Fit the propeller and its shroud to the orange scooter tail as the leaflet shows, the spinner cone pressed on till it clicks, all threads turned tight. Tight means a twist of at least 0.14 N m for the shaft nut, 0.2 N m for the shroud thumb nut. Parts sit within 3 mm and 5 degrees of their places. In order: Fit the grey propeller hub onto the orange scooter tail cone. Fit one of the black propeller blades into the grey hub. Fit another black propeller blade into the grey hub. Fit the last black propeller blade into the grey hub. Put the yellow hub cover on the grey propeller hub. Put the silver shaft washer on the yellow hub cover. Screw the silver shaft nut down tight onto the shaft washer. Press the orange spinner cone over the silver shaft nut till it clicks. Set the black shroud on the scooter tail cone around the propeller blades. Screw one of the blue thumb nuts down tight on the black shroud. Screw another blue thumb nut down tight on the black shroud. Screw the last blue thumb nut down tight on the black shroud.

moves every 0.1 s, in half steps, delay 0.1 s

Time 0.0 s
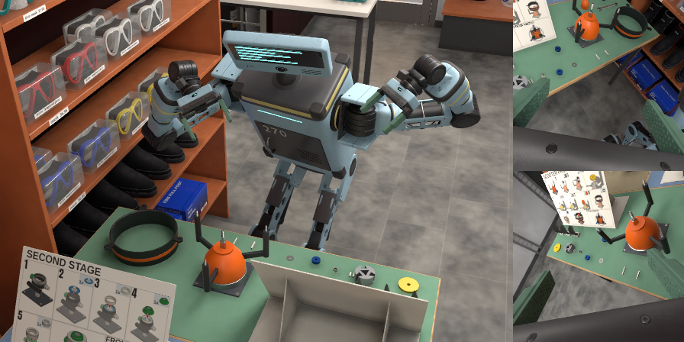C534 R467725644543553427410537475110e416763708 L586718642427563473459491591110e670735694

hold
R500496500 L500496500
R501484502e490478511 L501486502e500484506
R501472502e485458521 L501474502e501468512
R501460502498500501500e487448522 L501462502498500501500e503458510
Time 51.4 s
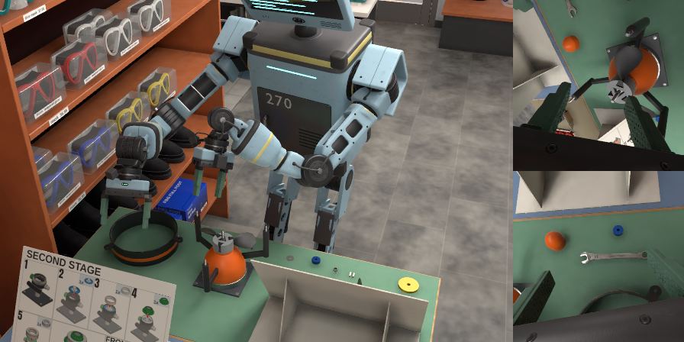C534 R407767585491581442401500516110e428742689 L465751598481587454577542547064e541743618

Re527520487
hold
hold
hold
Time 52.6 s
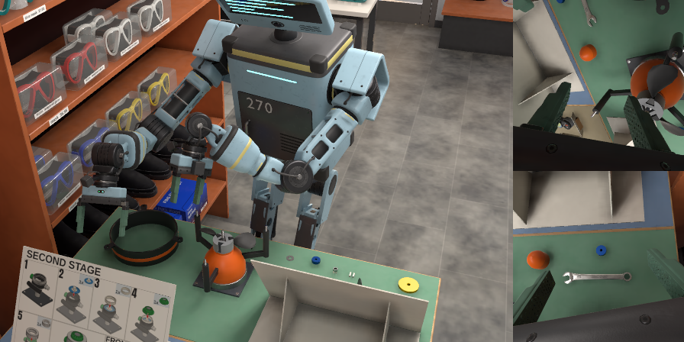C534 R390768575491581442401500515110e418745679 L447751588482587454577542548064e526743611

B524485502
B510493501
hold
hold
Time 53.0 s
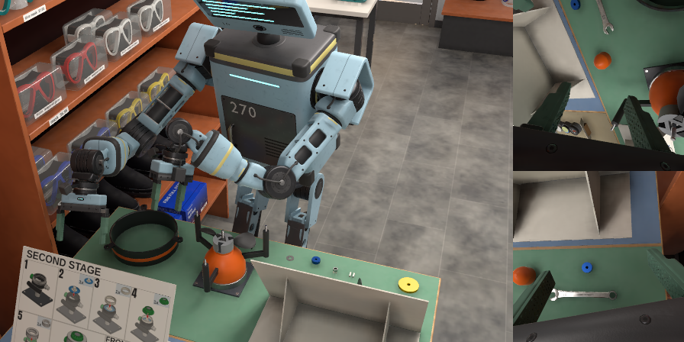C534 R381768569492581442401500515110e406745672 L438752583482587454577542549064e514743605

hold
hold
hold
hold
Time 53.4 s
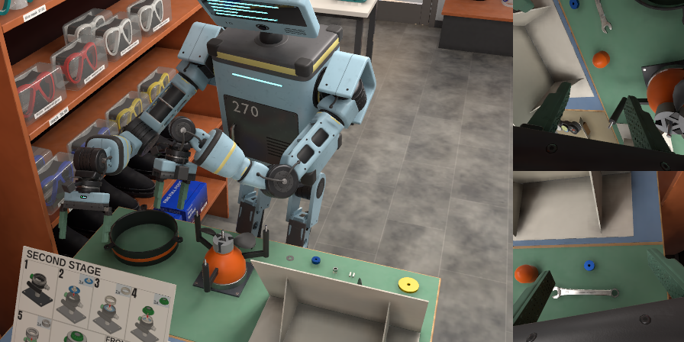C534 R382767570491581442401500515110e406745672 L439751584482587454577542548064e515743606

hold
hold
hold
L518502495502498506500
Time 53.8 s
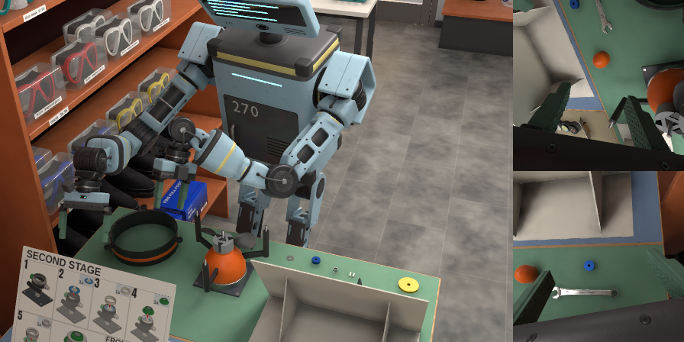C534 R382767570491581442401500515110e406745672 L439751584482587453577542548064e515743605

L539502491502494512500
L567504485505492519500
L587504481508488527512
L598504477510486531500e597562495
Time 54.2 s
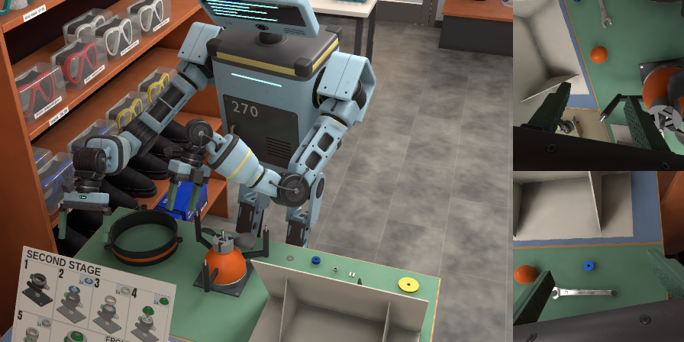C534 R382767570491581442401500515110e406745672 L450752582474586455569549553064e523750604

L605504477510486532500e603560501
L607504476513484534500e605560515
L607506476516484535500e605558528
L607504478516486537500e604550537
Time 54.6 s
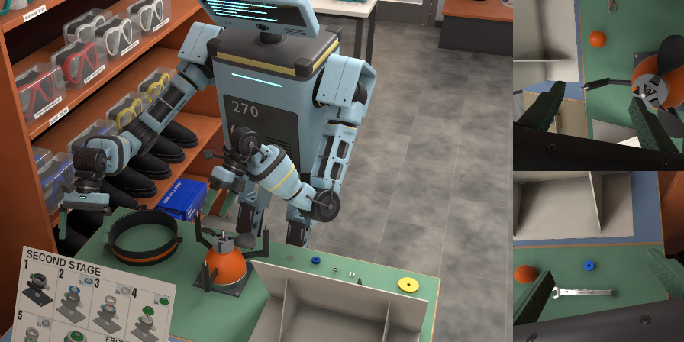C534 R382767570491581442401500515110e406745672 L473752577457581459548559565076e545764605

L607508478518486536500
L607510478519486533500
L605508479521488533500
L605512479524490534500
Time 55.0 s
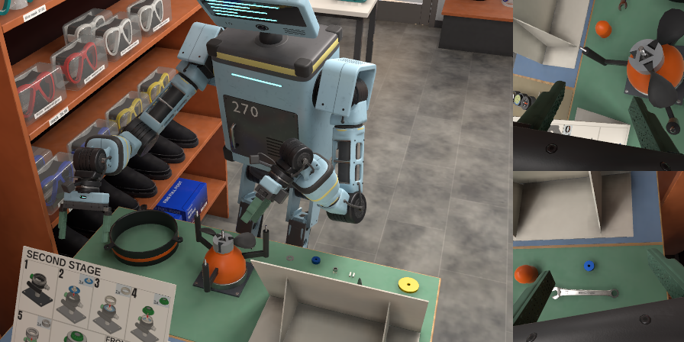C534 R382767570491581442401500515110e406746672 L497754572440572465524558578076e567774616

L605516477524490534500
L605518477525490531500
L605522479527490530500
L604526479527492532500
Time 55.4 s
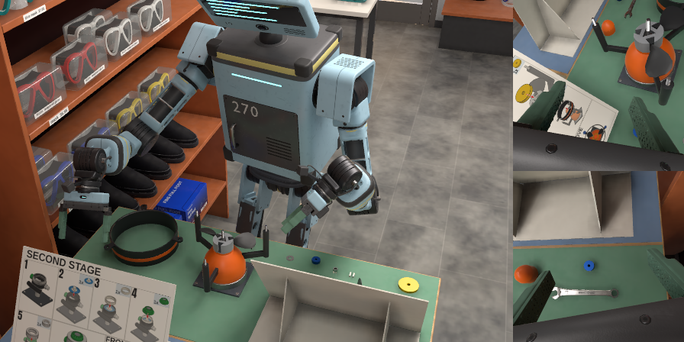C534 R382767570491581442401500515110e406746672 L520757567425561473505546589076e581778631

L603530478529494532500
L601534478529496530500
L599540479528496528500
L595548480529498525500e549486509
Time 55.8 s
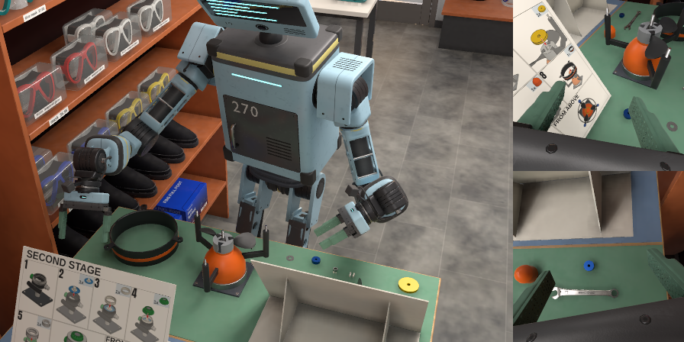C534 R382767570491581442401500515110e406746672 L543764563413546481492525597076e589779639

L592552482528500523500e556480500
L590560483528500522500e552480495
L583568483527500520500e551476489
L573570485524500517500e540478480
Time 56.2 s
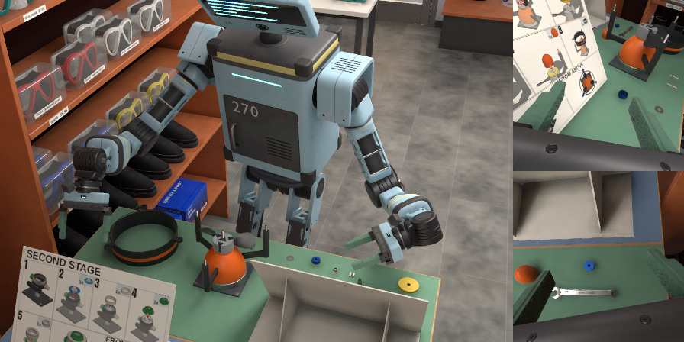C534 R382767570491581442401500515110e406745672 L564777559406533489489501599076e599775639

L561566485518502514500e530478473
L541554491512502510500e530478478
L526536494508500505500e520484486
L514518497
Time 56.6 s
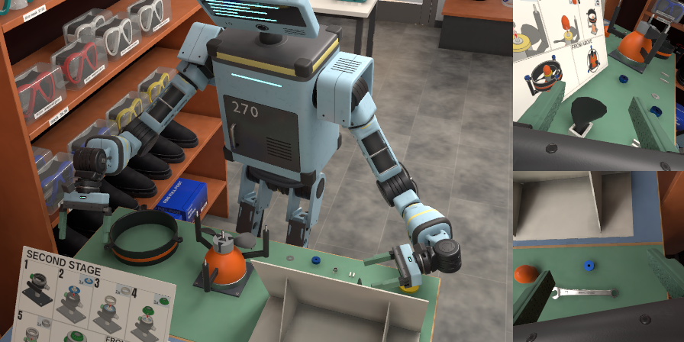C534 R382767570491581442401500515110e406746672 L575790557403524494490488599076e607770634

hold
hold
hold
L492516501502500499500
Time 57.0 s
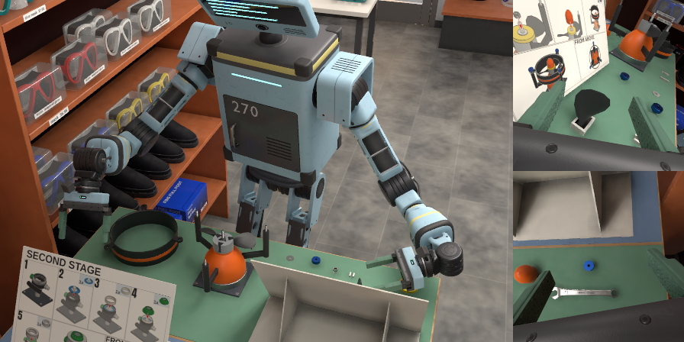C534 R382767570491581442401500515110e406745672 L577791557403524494490487599076e608769633

L483530500
L473538497503502501500
L469538497
L470528499502500499500
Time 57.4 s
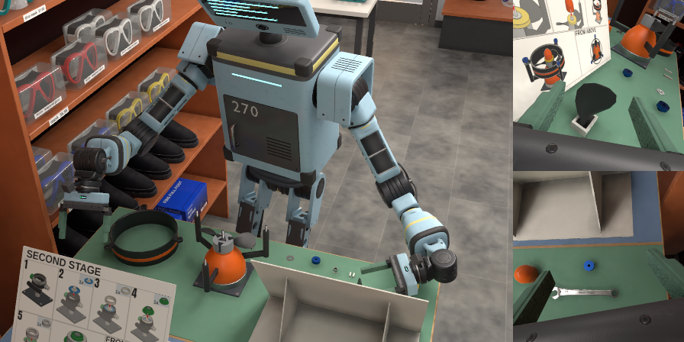C534 R382767570491581442401500515110e406745672 L572798556403524495491485598076e606770632

L474514499
L485506499
hold
hold
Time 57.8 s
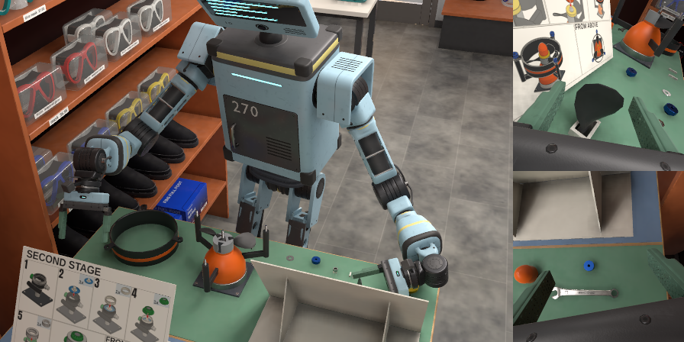C534 R382767570491581442401500515110e406745672 L568801556403524495491485598076e603772632

L500500500500500500460
L500500500500500500460
L500500500500500500460
L500500500500500500460
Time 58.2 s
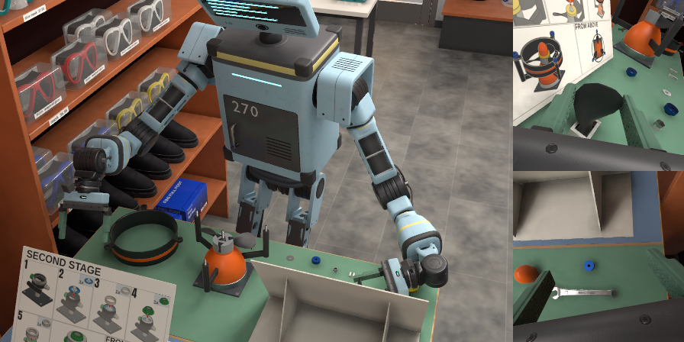C534 R382767570491581442401500515110e406745672 L568801556403524495491485598050e603772632

L500500500500500500490
L500500500500500500490
L500500500500500500490
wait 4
L501482502
L499466503497502499500
L490458502482508492500
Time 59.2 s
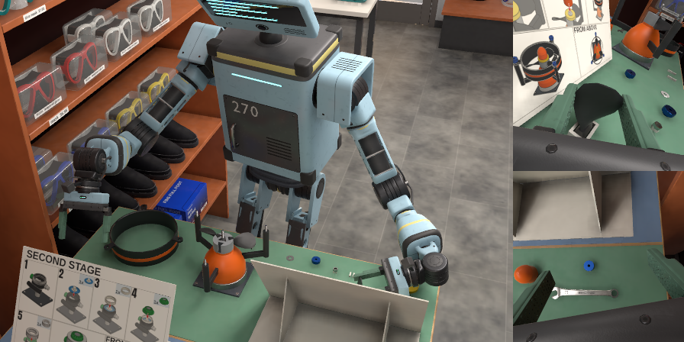C534 R382767570491581442401500515110e406745672 L568798556403524495491485598050e603772633

L480454503464514484500
L470450505444522477500
L462448506426532470500
L459448505421538468500
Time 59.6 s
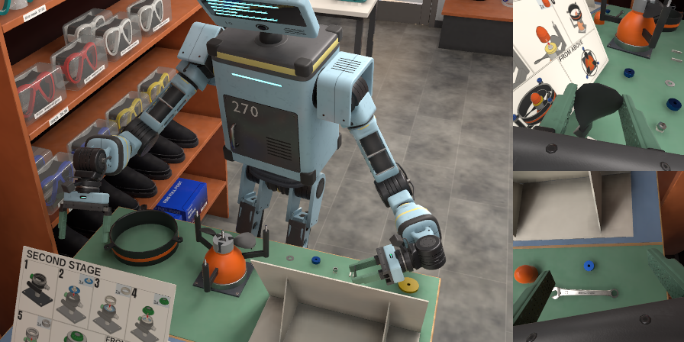C534 R382767570491581442401500515110e406745672 L562788557407537498505519598050e605771635

L459452505424542469500
L459456505426548470500
L459458505428554470500
L457460506433556470500
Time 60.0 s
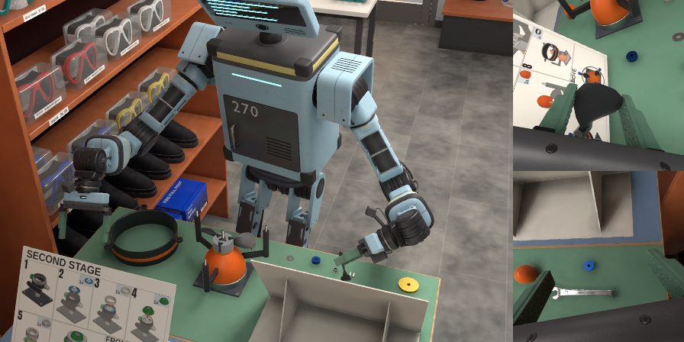C534 R382767570491581442401500515110e406745672 L553777558419558501545562564050e609768631

L457462506435560471500
L459464505439566470500
L459466505442568471500e503462437
L457468506447572473500
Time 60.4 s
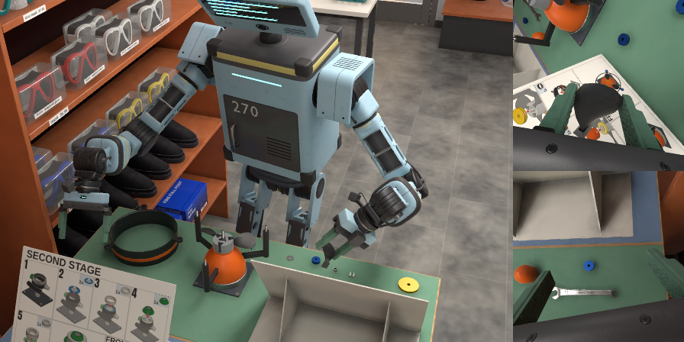C534 R382767570491581442401500515110e406745672 L544769559436577503577564500050e612761620

L457468506451574474500e507436422
L457470506456578474500e499432419
L457472506462580474500e471448423
L455472505467582474500e447462428
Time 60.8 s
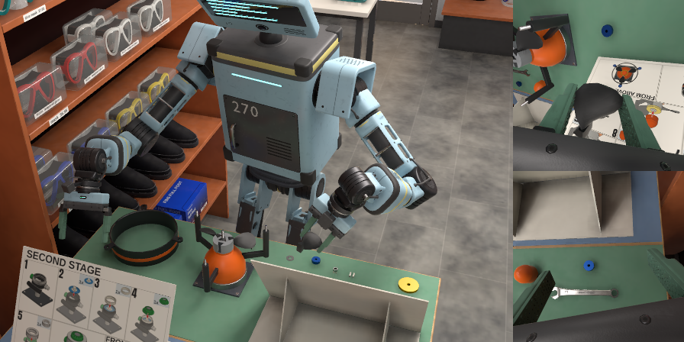C534 R382767570491581442401500515110e406746672 L534763560456590506567537436050e612749604

L453472505469584475500e433470432
L451476506475586475500e422474438
L449478507480588476500
L446476506484590476500e423450444
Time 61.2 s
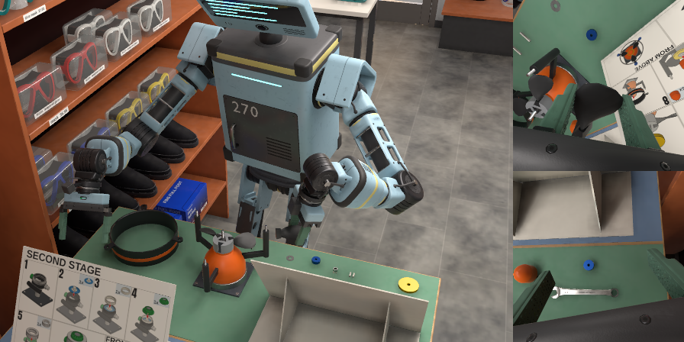C534 R382767570491581442401500515110e406746672 L524757561479597508516511402050e598742588

L443482507491590476500e431430443
L438484507498590477500e429418448
L436488507502592478500e420418458
L431492510507592478500e407424469
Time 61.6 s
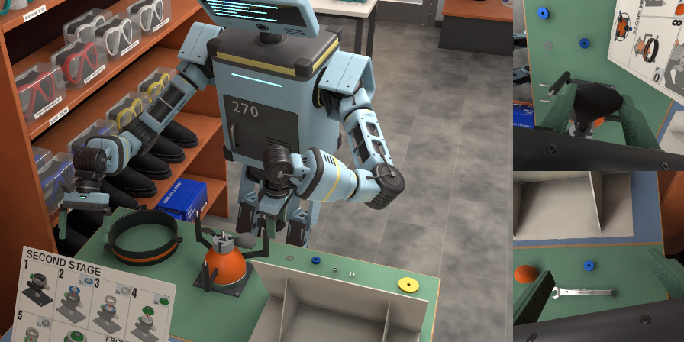C534 R382767570491581442401500515110e406746672 L511753563503600509450510414050e581728576

L424502510513590478500e393430479
L416514509519588478500e381426490
L408526512523584481500e370426507
L408542512521574483500e368442525
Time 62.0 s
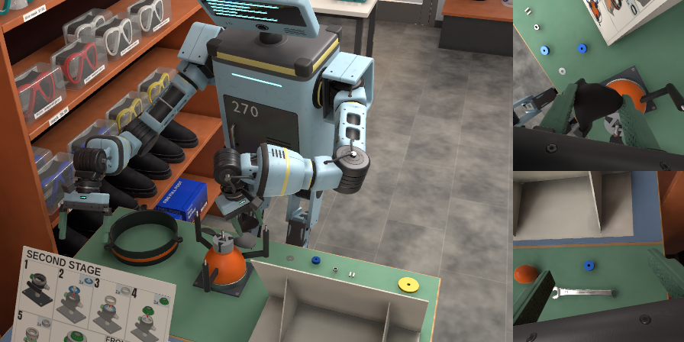C534 R382767570491581442401500515110e406746672 L493755564528595511411530466050e558711571

L414560510520560486500e368464540
L427574507518544491500e383500547
L439572504513530495500e406528551
L459560505507518497500
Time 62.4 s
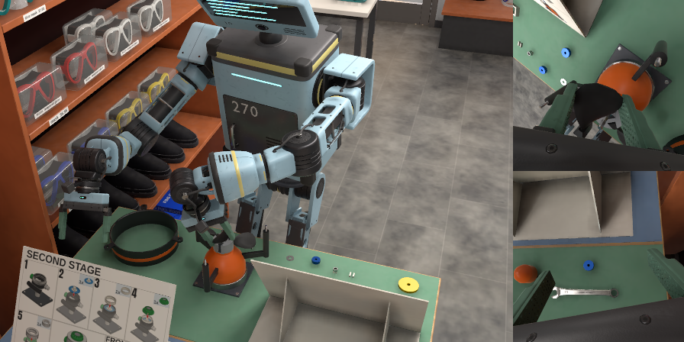C534 R382767570491581442401500515110e406746672 L476767566542590511409541509050e529704579

L476544505504510499500
L490524502
hold
hold
